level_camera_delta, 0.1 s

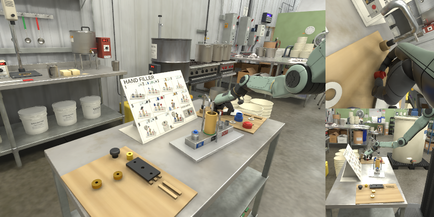R 370 424 1042, 17 94 29, -86 0 51, 6, tips 22 37 129, 25 72 131, 8 52 81, -13 48 73. Base. Camera 437, 1 36 93, 100 -3 0

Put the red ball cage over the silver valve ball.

R500483497500500500494t501505498i501494498m500500496r500501497 B500500500
